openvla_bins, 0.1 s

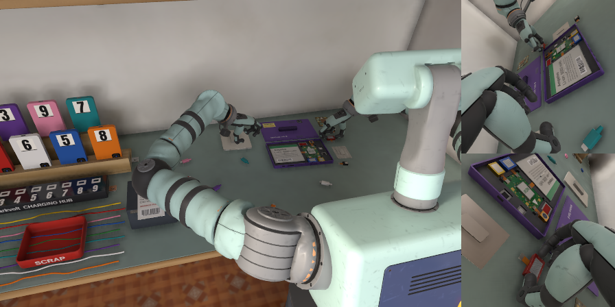R 359 -53 1148, -1 78 63, -100 5 -7, 15, tips 14 20 91, 15 58 91, 6 36 59. L 57 -44 1021, 14 71 69, -87 42 -26, 19, tips 14 -17 90, 14 -62 91, 6 -37 62. Base. Camera 683, 1 -77 -63

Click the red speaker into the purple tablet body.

128 128 128 128 128 128 0 128 128 128 128 128 128 128 128 128 128 128 128 128 128 128 60 128 128 128 128 128 128 128 128 128 128 128 128
